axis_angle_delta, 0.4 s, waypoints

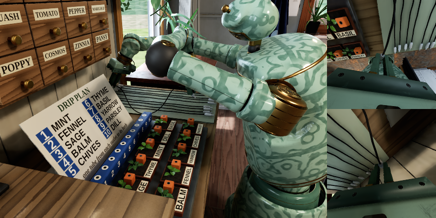R 771 -161 92, 47 14 -87, 40 85 35, 12. L 397 -84 116, -22 2 -98, -44 -90 8, 11. Base. Camera 341 793 463, 17 -88 -44, -98 -19 -1

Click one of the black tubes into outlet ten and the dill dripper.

right position: -2.9 -0.6 3.2; rotation: 0.72 0.56 -0.42 34.4; gripper: 0.0
left position: 6.6 2.5 2.0; rotation: -0.30 -0.84 -0.45 30.9; gripper: 0.0
base: 0.0 0.0 0.0
